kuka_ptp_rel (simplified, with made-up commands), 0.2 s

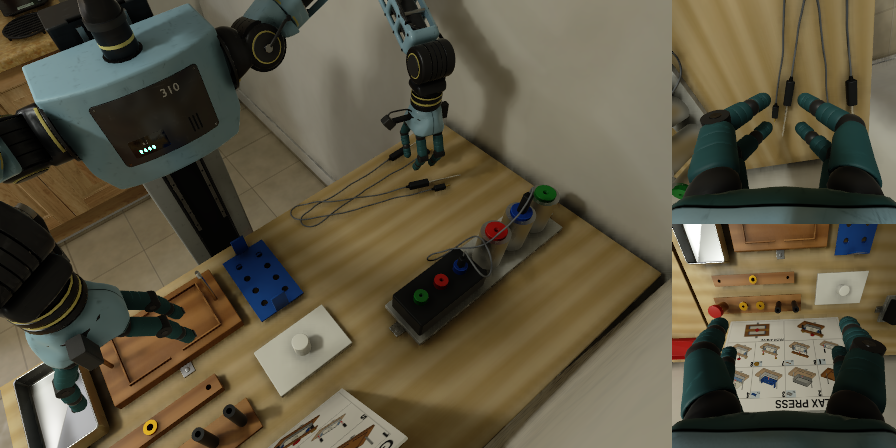R joints 129 26 -116 67 -56 98 125, 539 -184 316, 0 0 -100, 0 100 0, 112, tips 19 -66 131, 19 66 131, -19 66 131, -19 -66 131. L joints 15 117 -31 118 111 -63 -3, 360 434 107, 5 -6 -100, -96 27 -6, 27, tips 19 22 131, 19 -21 131, -19 -21 131, -19 21 131. Torso joints 697. Base. Camera 834 -44 776, -53 27 -81, 56 82 -9

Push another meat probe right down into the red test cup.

L: PTP_REL {A1 -3.78, A2 -2.25, A3 2.09, A4 -0.29, A5 -4.14, A6 -0.68, A7 -0.36}
L: GRIP(27.1)
